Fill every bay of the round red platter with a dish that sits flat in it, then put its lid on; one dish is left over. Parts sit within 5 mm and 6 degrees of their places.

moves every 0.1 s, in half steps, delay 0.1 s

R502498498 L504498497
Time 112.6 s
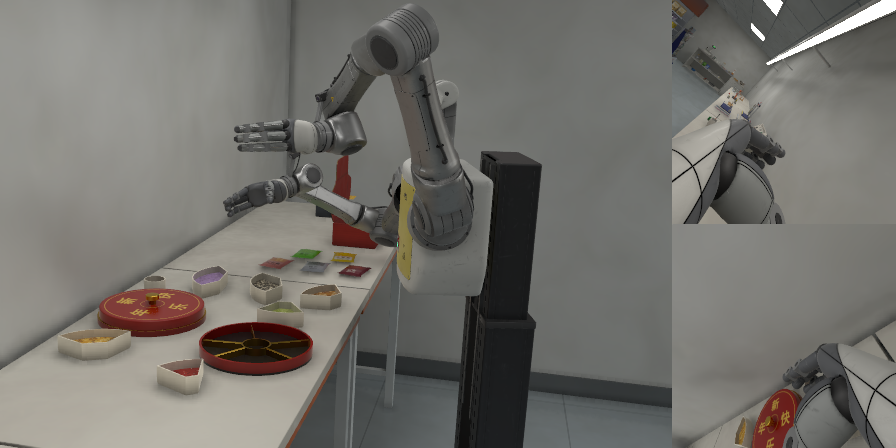C513 R447607780480514403406524523104t509490633i525612635m507613635r489613631e548639856 L457548653401513498500514599104t509510633i525388635m506387635r489387631e530498617

B499503500
B496511500
L503500495 B493522500
B489533500
B485544500
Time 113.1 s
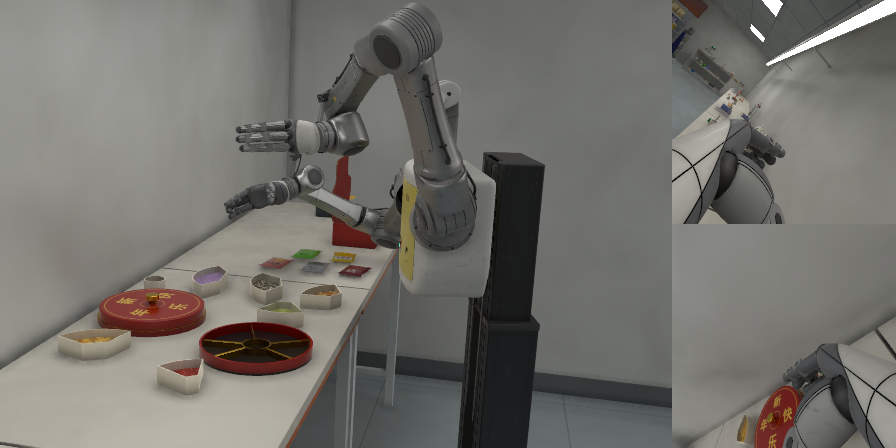C513 R448608775480514403406524523104t509490633i525612635m507613635r489613631e549639852 L458548649401513498500515599104t509510633i525388635m506387635r489387631e532499613

B482552500
B481558500
B479563500
B478565500
B478566500
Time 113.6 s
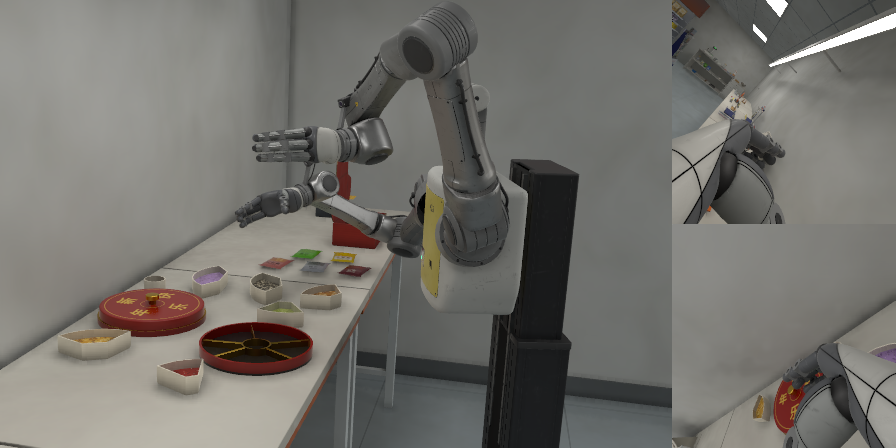C513 R460607746480514403406524523104t509490633i525612635m507613635r489613631e559639825 L470548619401513498500515599104t509510633i525388635m506387635r489387631e542499587

B479564500
B480561500
B481555500
B484547500
B487538500
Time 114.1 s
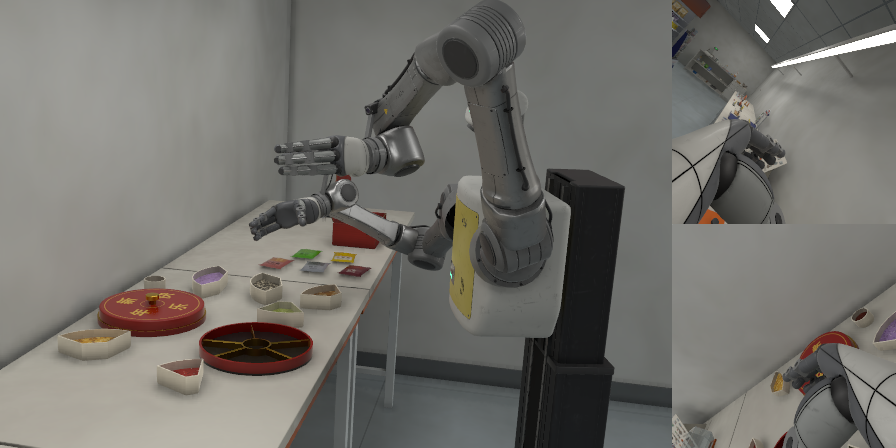C513 R471607714480514403406524523104t509490633i525612635m507613635r489613631e571639794 L481548588401513498500514599104t509510633i525388635m506387635r489387631e554498555

B491527500
B495516500
R501500506
hold
hold
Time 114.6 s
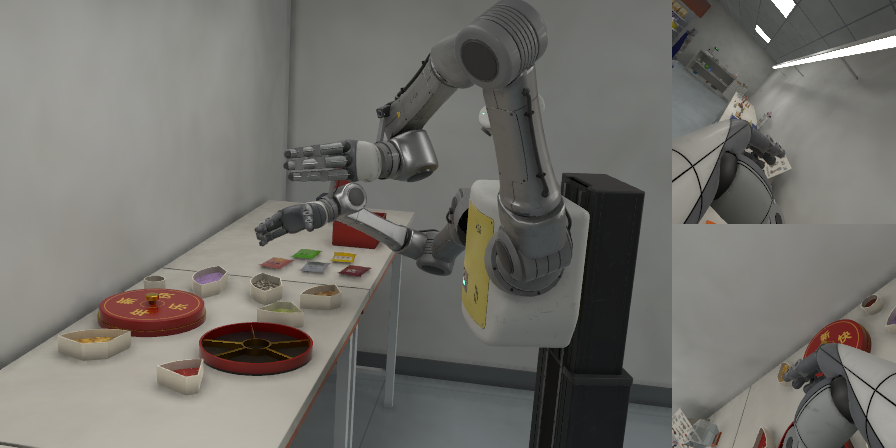C513 R475607704480514403406524523104t509490633i525612635m507613635r489613631e576639781 L485548578401513498500514599104t509510633i525388635m506387635r489387631e559499543

hold
hold
hold
hold
hold
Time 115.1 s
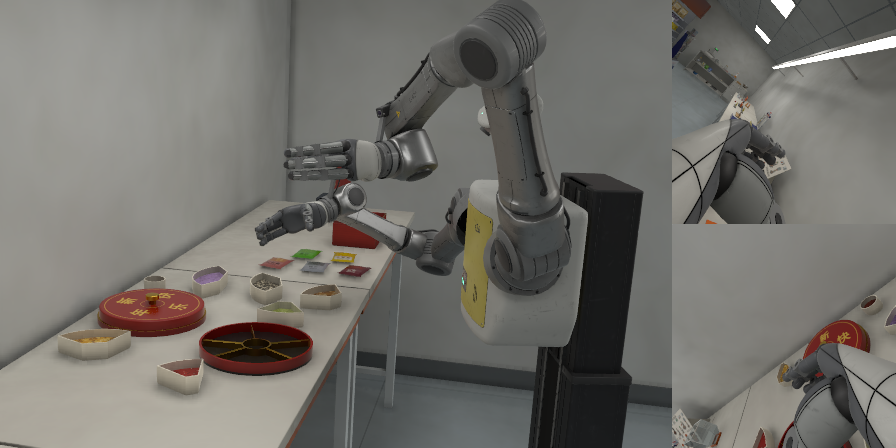C513 R475607705480514403406524523104t509490633i525612635m507613635r489613631e576639782 L485548579401513498500514599104t509510633i525388635m506387635r489387631e559498543

hold
Ri499500500m500496500
Ri497500500m499475496r499483501
Ri494500500m499446477r499454491
Ri493500499m500445459r500435460
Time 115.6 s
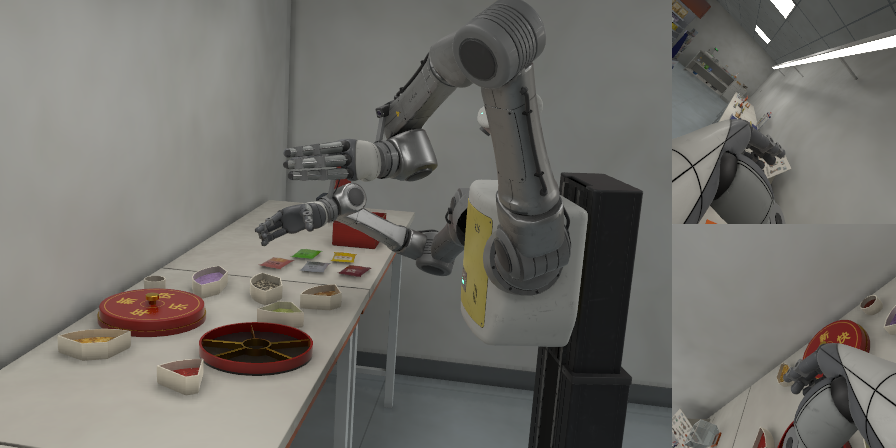C513 R475607705480514403406524523097t509490633i523612635m506593633r488601632e576639782 L485548579401513498500514599104t509510633i525388635m506387635r489387631e559498543

Rm501468455r501454444
Rm501489474r502482455
Rm501497490
Rm500499494r500500494
Rr500500498
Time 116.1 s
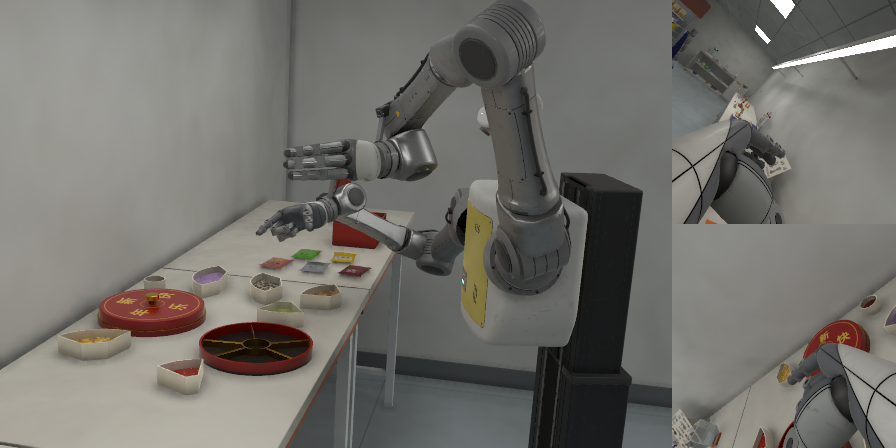C513 R475607705480514403406524523074t509490633i517612634m507547584r489543573e576639782 L485548579401513498500514599104t509510633i525388635m506387635r489387631e559498543

Rt500502501i499498501
R500498500t501506501i500491502
R496500503502502500500t501509500i500487501
R487504509504508501500t501510500i500487500
R477510517506514501500i500490499
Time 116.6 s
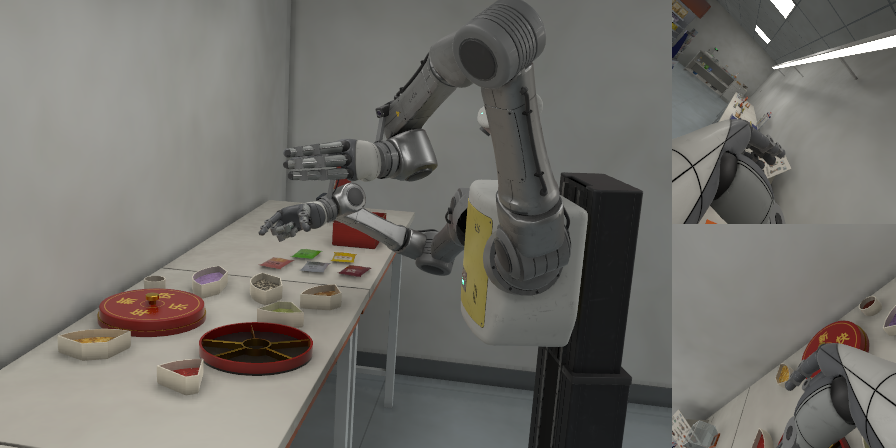C513 R474608706479515403406524524061t510496634i516600636m506547580r489543572e576639782 L485548579401513498500514599104t509510633i525388635m506387635r489387631e559498543

R465516527510522500500i500491500
R452520536512526500500t501502498i500491500
R443524542514532497500t501505500i500490500
R436528547516536497500t501508500i500489500
R433528550520538496500t502510500i500489500e462486502
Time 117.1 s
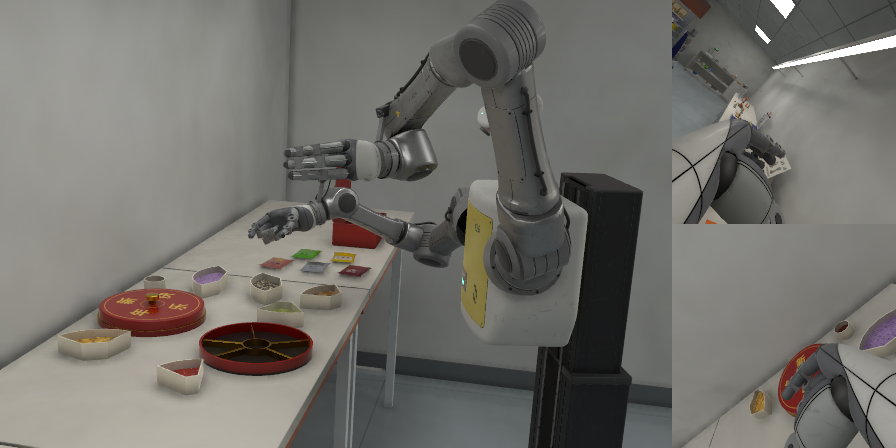C513 R461614715459524412414521546044t511506634i516584635m506547580r489543572e574634784 L485548579401513498500514599104t509510633i525388635m506387635r489387631e559498543

R429528551519540494500t502511500i500489500e452498493
R429530551517540493500t502510500i500489500e442504487
R429530551516540491500t501509500i500493500e437506482
R428530549516542489500t501508500i500496500
R426528549516542489500t501509500i500497500
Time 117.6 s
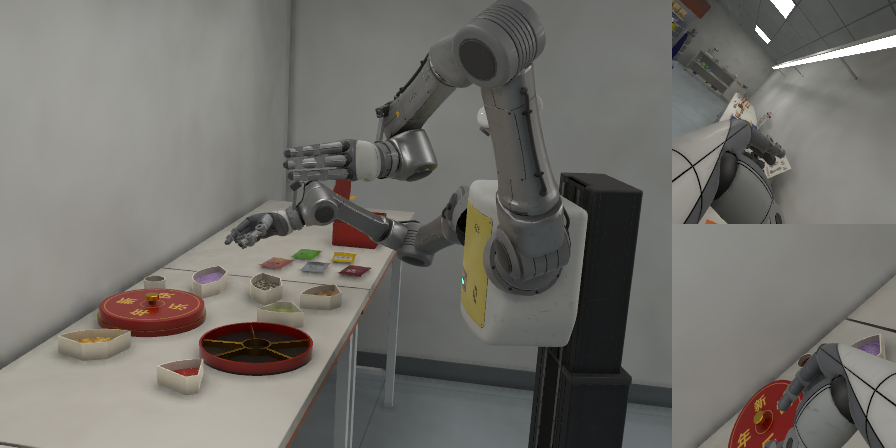C513 R441623729435539435435517574021t514521634i517569635m507547580r489543571e563633782 L485548579401513498500514599104t509510633i525388635m506387635r489387631e559499543

R426530549516542489500t502510500
R426530549516542487500t501504501i500499500
R426530547513542485500t501510497i502487496m500500499r500500498
R426530547511542485500t500499500i500499500m500499500r500501500e411504452
R425530545511540484500t500502501m500500501r500500501e410484457
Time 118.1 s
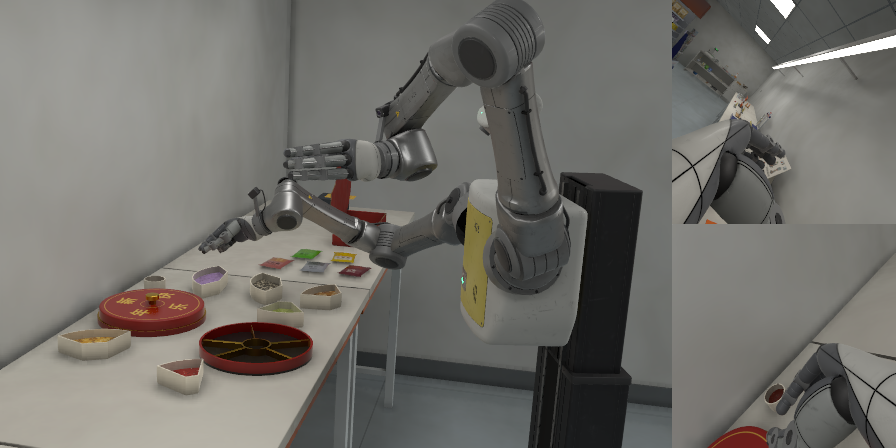C513 R421632744422553466467512594004t516534633i518560634m507547580r489543570e544634775 L485548579401513498500514599104t509510633i525388635m506387635r489387631e559498543

R423532546509542484500m500500501r500500501e408452467
R423528546509542484500t500504499i500497499e405422472
R426530547507540482500t500502500i499501500e404414466
R433528544505536483500e407420455
R443530540505534485500e415440443
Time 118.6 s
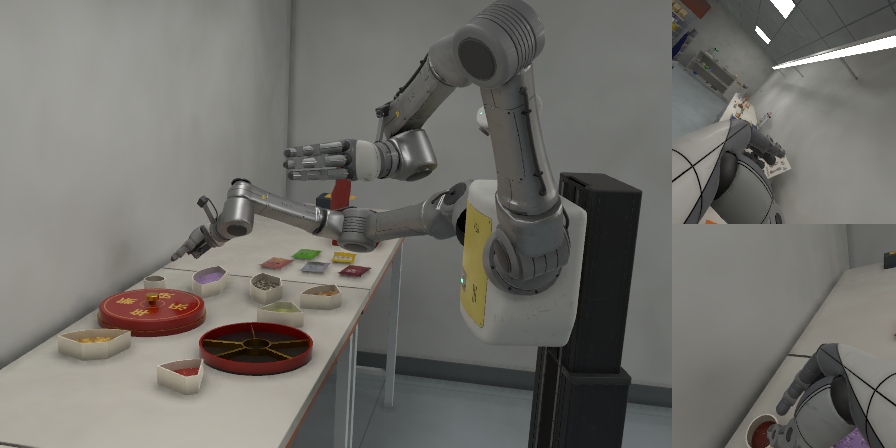C513 R401641757424565497502508600005t516535634i517564635m507547581r489544572e521621766 L485548579401513498500514599104t509510633i525388635m506387635r489387631e559498543

R455528529504528489500e429458441
R465528521502520491500i500501500e444472446
R480520512501512494500e462482461
R491512504e477488476
R498506498e485490487
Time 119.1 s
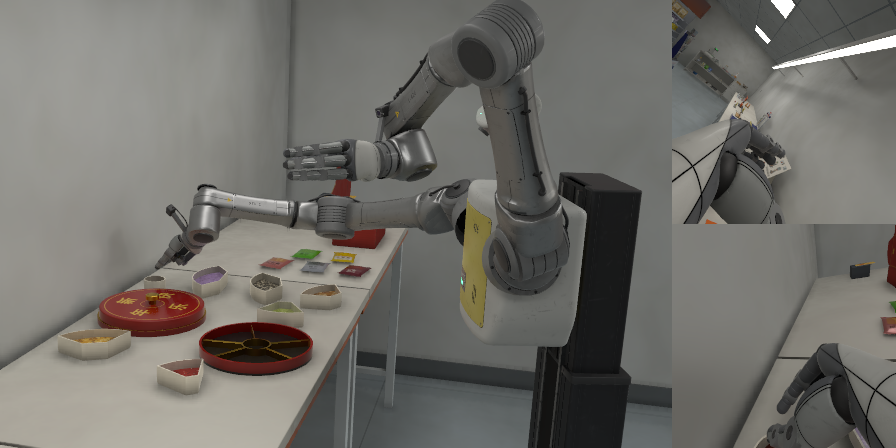C513 R391649765431571512521505598006t516535635i517566635m507547581r489544572e506611755 L485548579401513498500514599104t509510633i525388635m506387635r489387631e559498543

R502500500500502500500e492496491
hold
hold
hold
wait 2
R505494495
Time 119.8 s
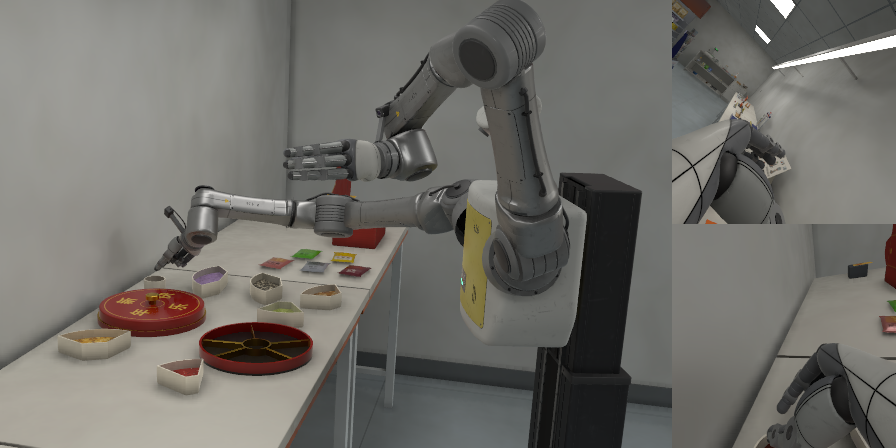C513 R391650765431571512522505597006t516535635i517566635m507547581r489544572e505610754 L485548579401513498500514599104t509510633i525388635m506387635r489387631e559499543

hold
R504494497
hold
hold
R500502498
R498508500e492496489
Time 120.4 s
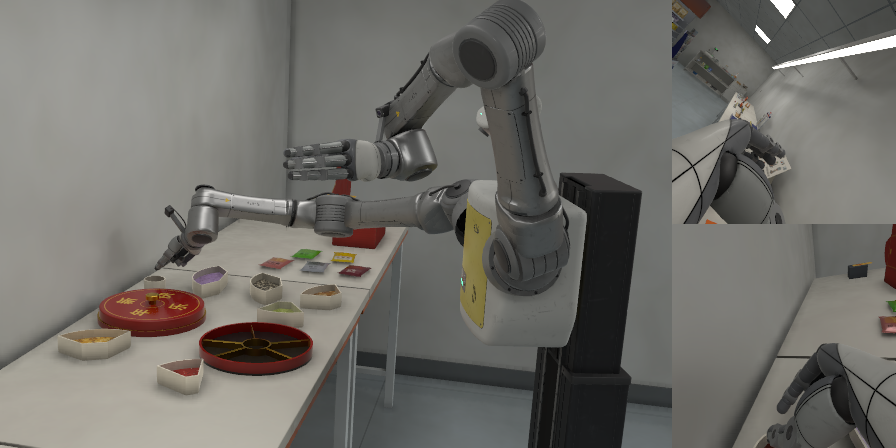C513 R391649765431571512522505597006t516535635i517566635m507547581r489544572e505609754 L485548579401513498500514599104t509510633i525388635m506387635r489387631e559499543

R494520501e489494486
R495530503e487494484
R498536502e485494485
R500530500t501503500i500500501e487492486
R502518500t501506500i500496501e492494489
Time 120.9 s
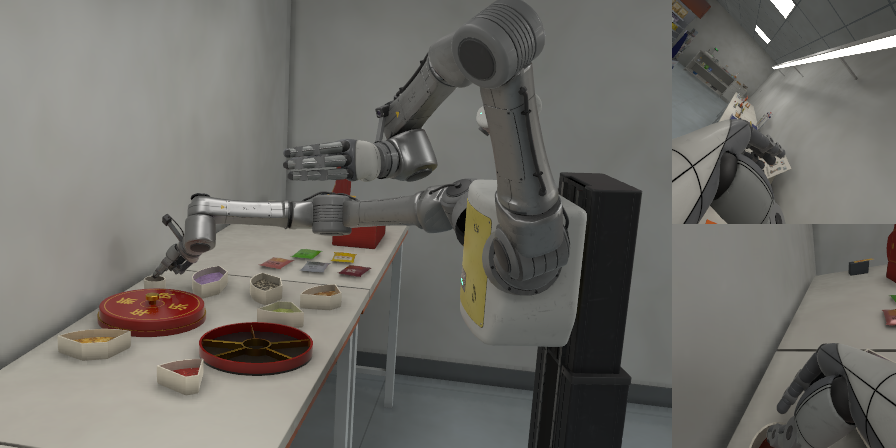C513 R390656765431571512522505597006t516535635i517566635m507547581r489544572e503608752 L485548579401513498500514599104t509510633i525388635m506387635r489387631e559498543

R504508499t501506500i500495500e492496491
Rt501505500i501493500
Rt501505500i501493500
Rt501505500i501494500
Rt501507498i501492497m500500499r500500499
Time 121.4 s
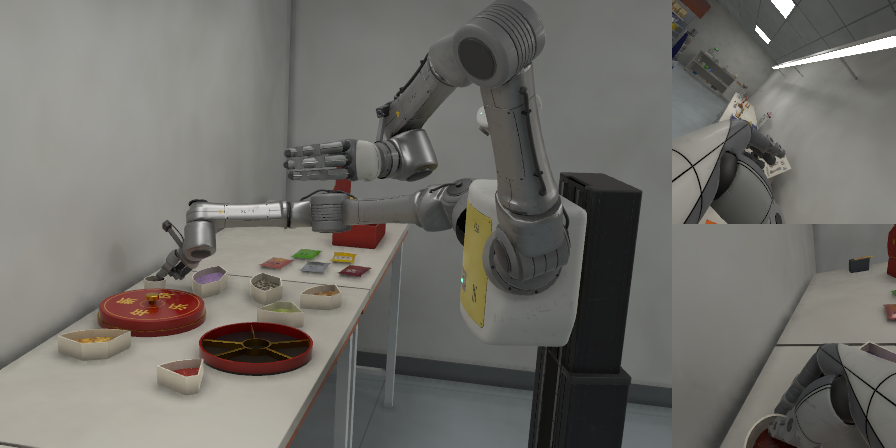C513 R390659765431571512522505597000t517542635i518559636m507547581r489544572e503607751 L485548579401513498500514599104t509510633i525388635m506387635r489387631e559498543

Rt502520491i504478490m500500497r500500497
Rt504534482i507467481m500500496r500500497
Rt503529487i505475487r500500497
Rt502521491i504481491m500500497r500500497
R504494497t502520491m500500497r500500497
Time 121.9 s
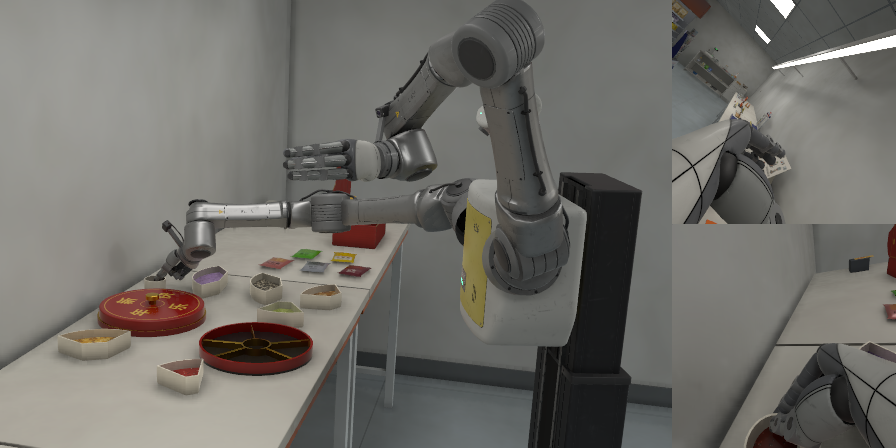C513 R390659766431572512522505597000t518545634i518555635m507547577r489544568e503607751 L485548579401513498500514599104t509510633i525388635m506387635r489387631e559498543

R504486497t502520492i504480491m500500497r500500497
R504474497t502520492m500500497r500501497e491482498
R502450498t502520492m500500497r500501497e492458502
R505428495t502523490i504478489m500500497r500501497e491442506
R513416483t502523490m500500497
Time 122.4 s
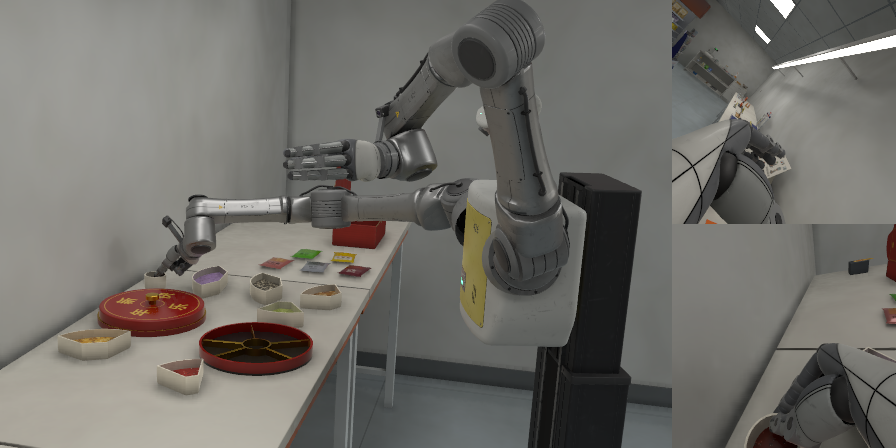C513 R390654765431571512522505597000t518545634i518556635m507547572r489544563e502603752 L485548579401513498500514599104t509510633i525388635m506387635r489387631e559498543

R526418468t503527488i505474487m500501497r500501498
R544432444t503531484i505470483
R558454425t504535482i506466480r500501499
R568476409t505538478i508462476
R572492402t506541475i509459472
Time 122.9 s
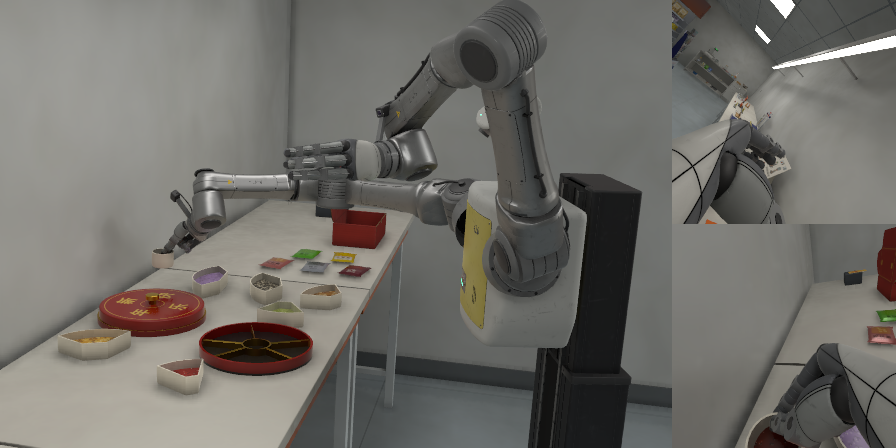C513 R398637755431571512522505597000t518545634i518556635m507548568r489546560e506591758 L485548579401513498500514599104t509510633i525388635m506387635r489387631e560499543

R576498399t506541475e498488498
R576500399t505540475e487472488
R576498401t505540475e479452476
R576500401t505540476e473448465
R576498399t505540476e471442457
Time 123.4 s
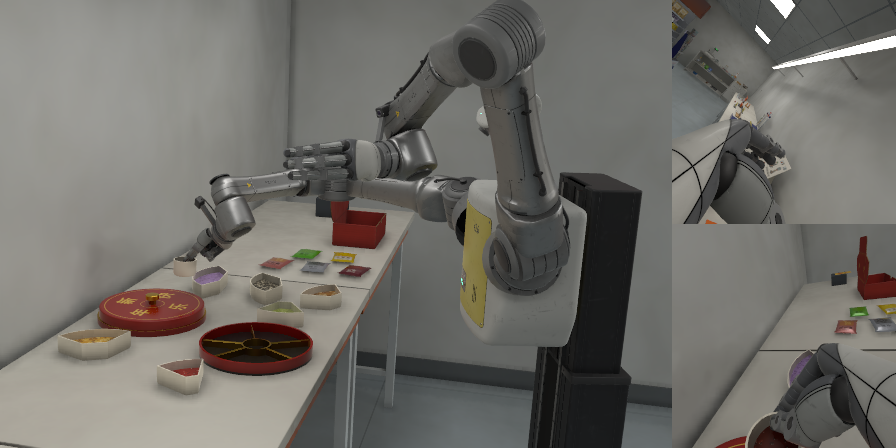C513 R417636731430571512522505597000t518546633i518556635m507548568r489546560e505585758 L485548579401513498500514599104t509510633i525388635m506387635r489387631e559498543

R575498397t505540476e467438445
R576498399t505540476e465436436
R576498401t505540476e462442424
R576498401t505540476e462442410
R576498399t505540476e465432397
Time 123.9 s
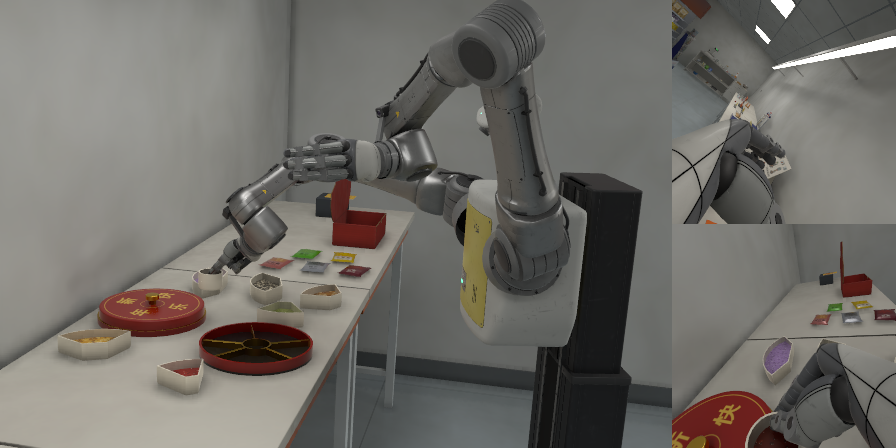C513 R436636707430571512522505597000t518546633i518556635m507548568r489546560e498569745 L485548579401513498500514599104t509510633i525388635m506387635r489387631e559498543

R576498399t505540476e469432384
R576498399t505540476e477430372
R576498401t505540476e485434364
R573502406t505540476e492450367
R563516418t505540476e493476383
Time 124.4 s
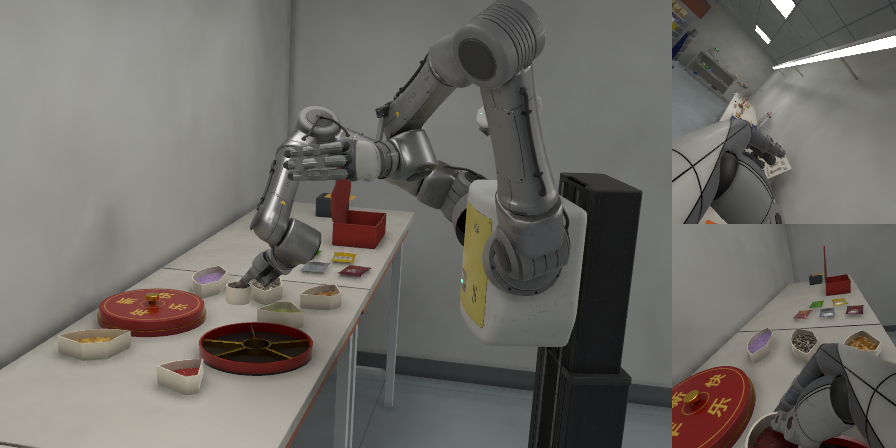C513 R455636682430571512522505597000t518546633i518556635m507548568r489546560e492551715 L485548578401513498500514599104t509510633i525388635m506387635r489387631e559498543

R550532435t505540476e494496399
R531536461t505540476e495510432
R517530482t505540476
R507518495t505540476
Rt504534481i508464478m500501499r499501500
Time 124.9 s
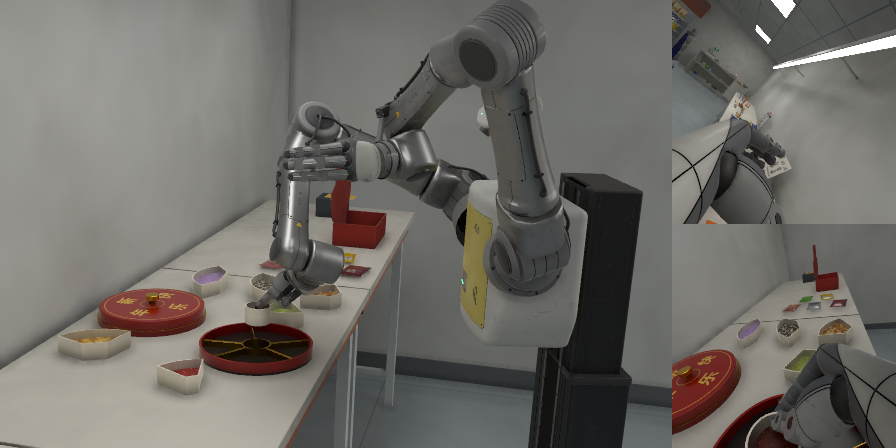C513 R466642668431571513522504597000t518546633i518556635m507548568r489546560e491549694 L485548578401513498500514599104t509510633i525388635m506387635r489387631e559498543

Rt503527487i506470484m500501498r499501499
Rt501519492i504478490
Rt501518492i504479490
Rt501519492
R501500504t502519492m500500501r500500501
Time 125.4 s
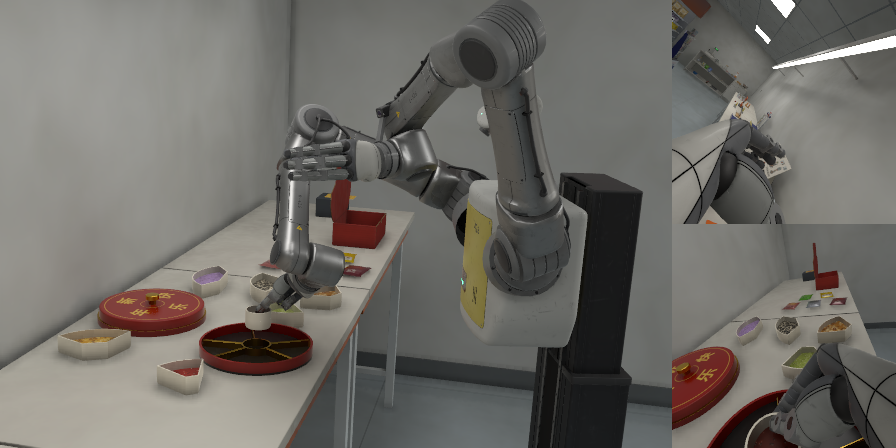C513 R466644668431571512522505597000t518545634i518556635m507549566r488547559e490550693 L485548578401513498500514599104t509510633i525388635m506387635r489387631e559498543

R501500506t502520492i504480491
Rt502520492
Rt502520492
Rt502520492
Rt502520492
R502500500t502520492
R500502500t502520492
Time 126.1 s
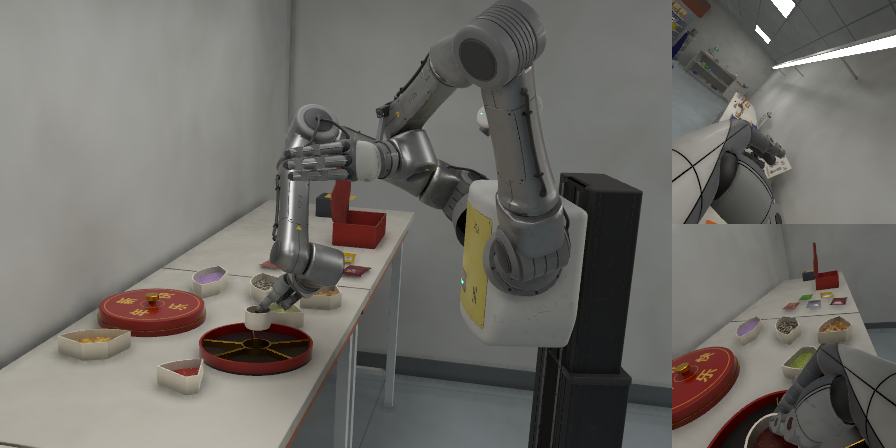C513 R466644668431571512522505597000t518545634i518556635m507549567r488547560e490550694 L485548578401513498500514599104t509510633i525388635m506387635r489387631e559498543

R498506498t502520492
R498512498t502520492
R500520500t502520492
R502526502t502520492
R502530502t502520492
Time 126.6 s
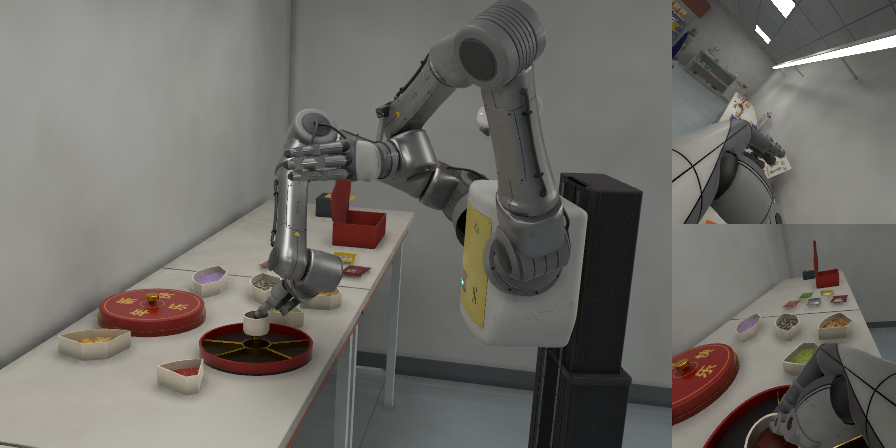C513 R465647668431571512522505597000t518545634i518556635m507549567r488547560e489553693 L485548578401513498500514599104t509510633i525388635m506387635r489387631e559498543

R502532502t501520492
R502530502t501520492
R504530501t501520492
R504526499t501520492
R502518500t501520492
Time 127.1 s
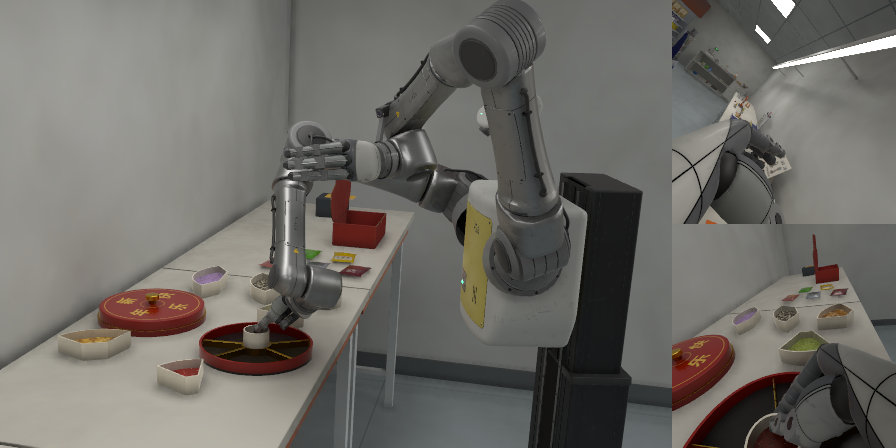C513 R465656668431571512522504597000t518545634i518556635m507549567r488547560e487559691 L485548578401513498500514599104t509510633i525388635m506387635r489387631e559498543

R502510502t501520492
Rt501520492
R502500502t501511496i502488496
Rt500501500i500499500
Rt500499500i500500499
Rt500499500i500500499
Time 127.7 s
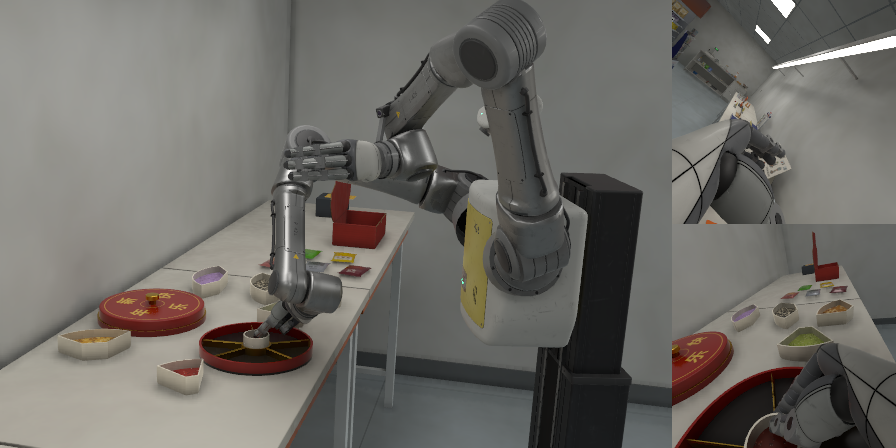C513 R466658668431571512522505597000t517544634i518557636m507549567r488547560e487562690 L485548578401513498500514599104t509510633i525388635m506387635r489387631e559498543

R500502502t500499500i500500499
Ri500501500
Rt499495500i499504500
Rt498489500i499509500m500498504r500498505
Rt498488500m500496506r500499505
Rt498488500i499505500m500499505r501499506
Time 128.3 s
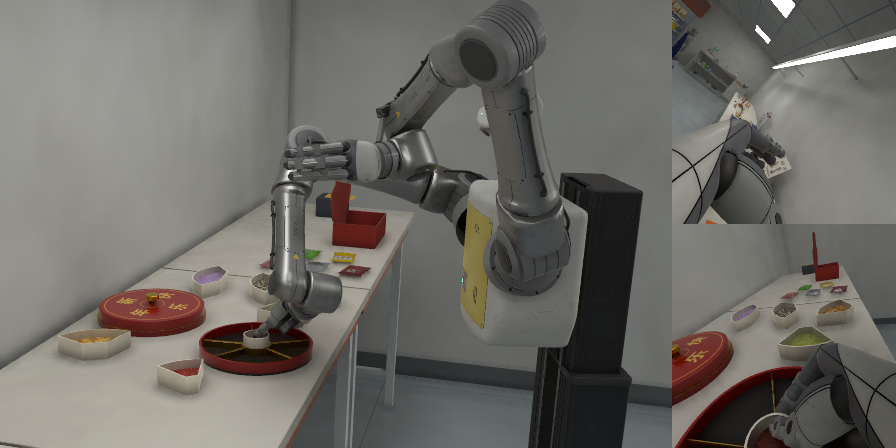C513 R465658668431571512522505597000t517542633i517562635m507549569r488546561e487562690 L485548578401513498500514599104t509510633i525388635m506387635r489387631e559498543

Rt498489501m500500503r501499505
R502492500m500500502r500498505
R502480500t499493502m500500502r500498504
R500456502t500499501m500500502r500499502
R503436505500502500500t501505500i500499500m500500502
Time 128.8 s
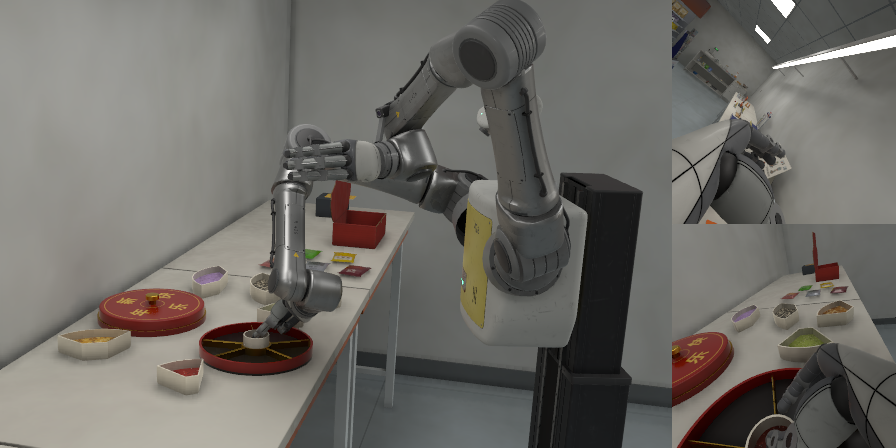C513 R465656668431571512522505597013t515528634i516567635m507546575r489544570e487560691 L485548578401513498500514599104t509510633i525388635m506387635r489387631e559498543

R509440516498510500500t501506500m500500502
R516458529498522498500m500500502
R525480554496538499500m500500502
R534492577496554499500t500501500m500500502e501504557
R542500596496566499500m500500502
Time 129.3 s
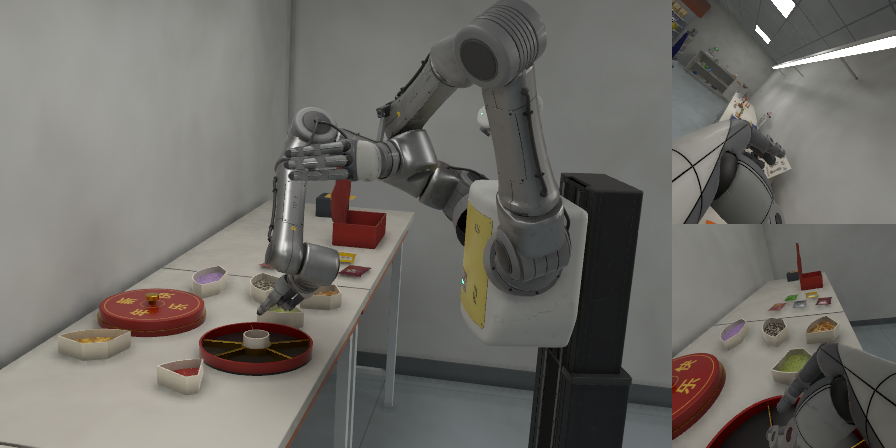C513 R468645674434572521536506593007t516534634i517567635m507546578r489543571e489552698 L485548578401513498500514599104t509510633i525388635m506387635r489387631e559498543

R543498602494572501500m500501502
R545500603494572501500
R543500604494572501500
R538508590494562501500
R531516573496552503500
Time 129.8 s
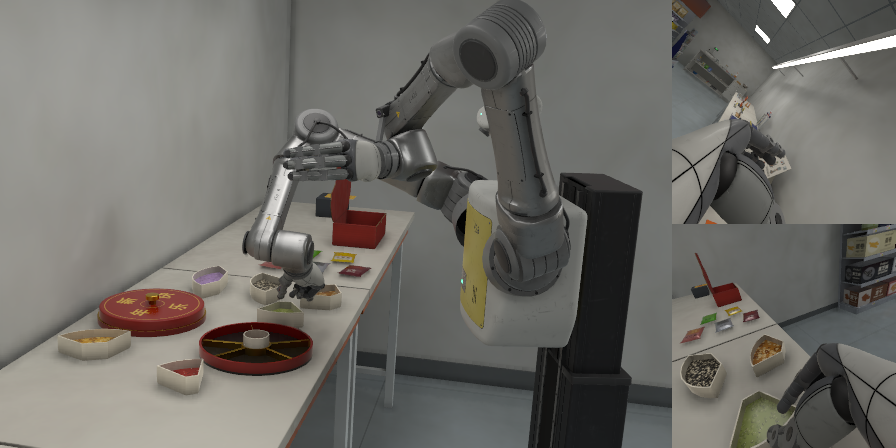C513 R480645700456574551583511555007t516534634i517567635m507547580r489543571e492555722 L485548578401513498500514599104t509510633i525388635m506387635r489387631e559499543

R522522549498534502500
R511520524500518500500
R505510507500506500500
R502502500
hold
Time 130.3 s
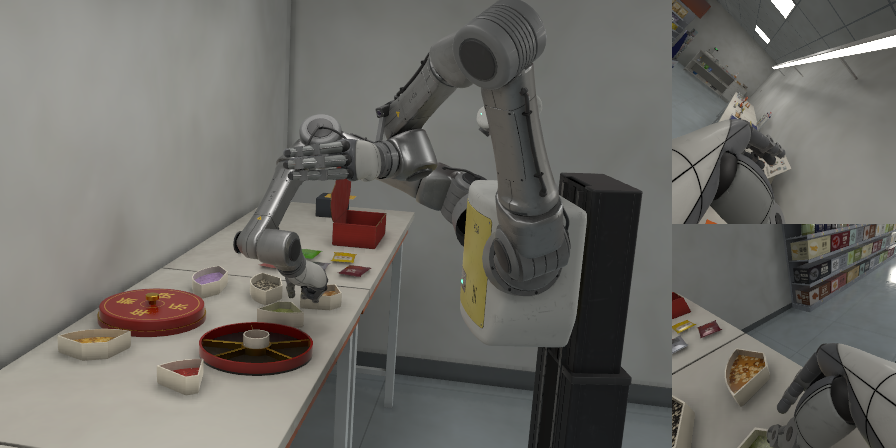C513 R484649712470575559594513531007t516534634i517567635m507547580r489543571e495559733 L485548579401513498500514599104t509510633i525388635m506387635r489387631e559499543

hold
hold
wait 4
R500504502
R499510504
R497522507
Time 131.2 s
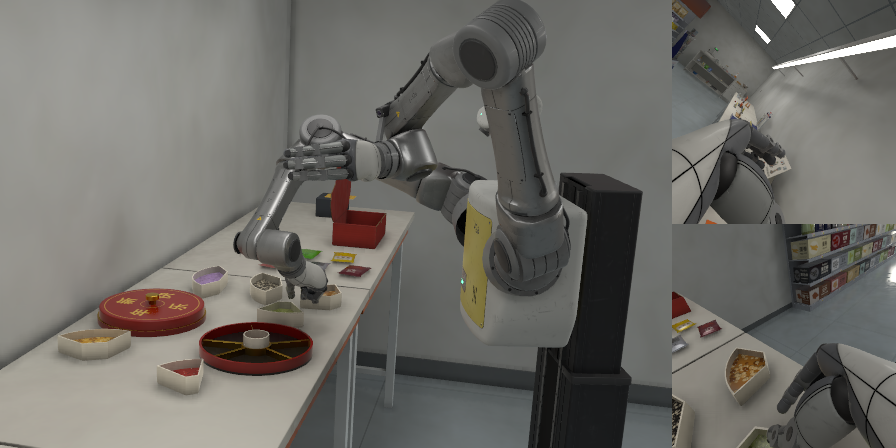C513 R484650712470575559594513531007t516534634i517567635m507547580r489543571e495559733 L485548579401513498500514599104t509510633i525388635m506387635r489387631e559499543

R498532509e493516495
R499536506
R500532502t500502500i500499500
R502522500t501505500i501496500
R502510500
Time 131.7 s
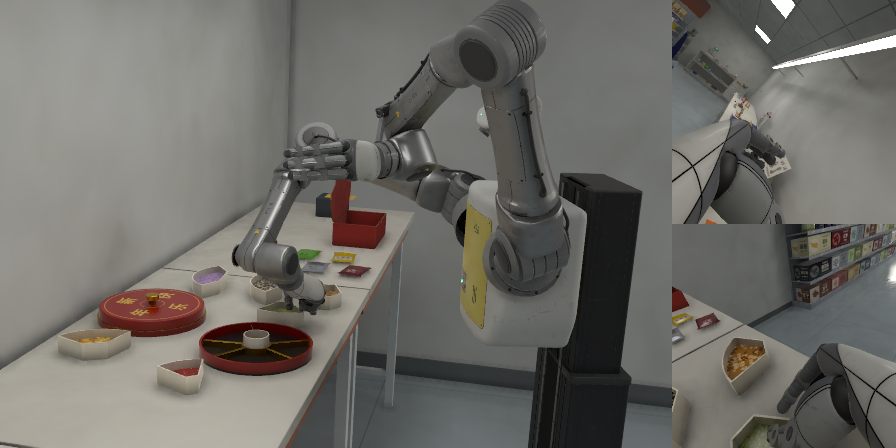C513 R483658714470575559594513531005t516535634i517566635m507547580r489543571e493564732 L485548579401513498500514599104t509510633i525388635m506387635r489387631e559499543

Rt501505500i501496500
R502500500t501504500i500496500r500500501
Rt501504500i500496500
Rt501504500i500496500
Rt500499500i500495500
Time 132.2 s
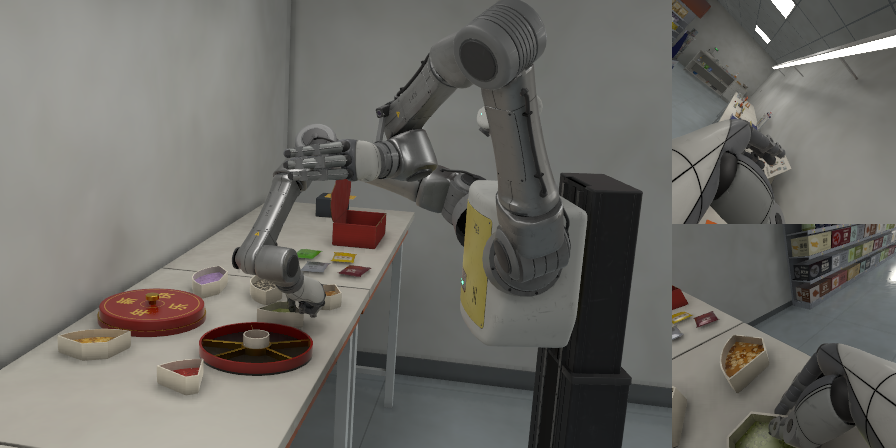C513 R483659713470575559594513531000t517542635i518559636m507547580r489543571e493565732 L485548578401513498500514599104t509510633i525388635m506387635r489387631e559499543

Rt501507497i501493497
Rt503524489i505477488m500500497r500500498
Rt506540479i508465478r500500497
R502496500t506542475i509462474m500500496r500500497
R502488500t506541476m500500497r500500497
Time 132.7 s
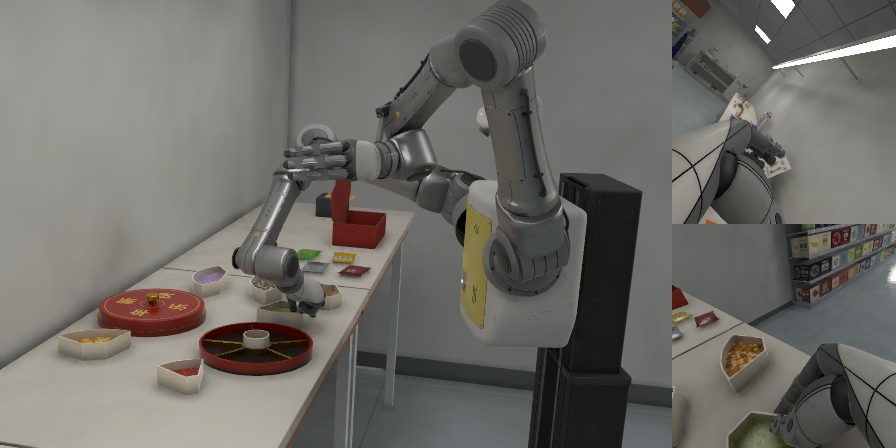C513 R483659713470575559594513531000t518544634i518556635m507547578r489543569e493565732 L485548579401513498500514599104t509510633i525388635m506387635r489387631e559499543

R502476500t506541476m500500497r500500497
R502452500t506540476m500500497r500500497
R504432497500498500500t506540476m500500497r500501497
R504426489500490500500t506540476m500500497r500501497
R504436479500480500500t506540476m500500497r500501497
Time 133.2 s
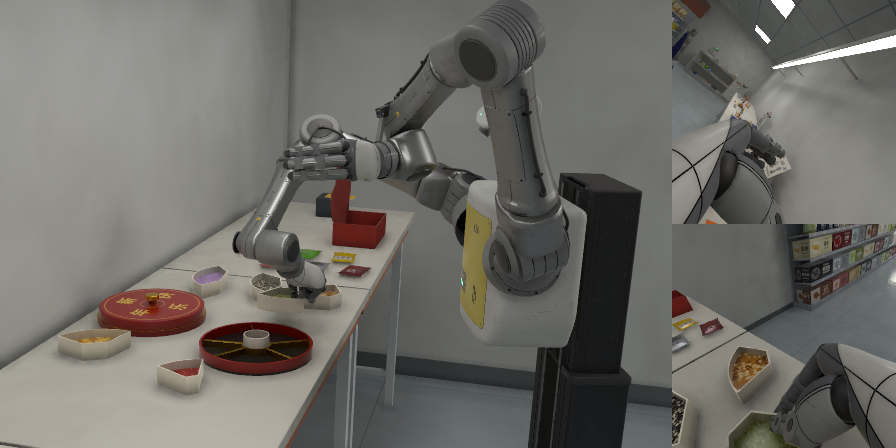C513 R484648713470575559594513533000t518545633i518556635m507547572r489544564e495559734 L485548579401513498500514599104t509510633i525388635m506387635r489387631e559499543

R503458463500466500500t506540476m500500497
R502480449500454502500t506540476m500500497r500501498
R502494440502444502500t506540476m500501498e482484438
R504498436502438500500t506540476r500502499e483482434
R504498436500436500500t506540476e488482439
